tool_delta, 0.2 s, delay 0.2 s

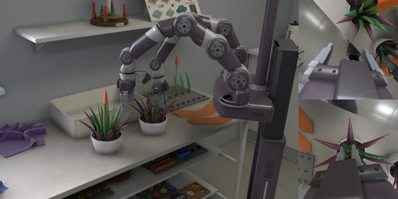R 90 748 1717, 20 97 -10, -37 -1 -93, 22. L -82 638 1458, 0 100 0, 20 0 98, 94. Base. Camera 922, 1 39 92, 100 -2 0

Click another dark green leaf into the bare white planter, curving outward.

R501501487500499500478 L504500501500500500500 B500500500
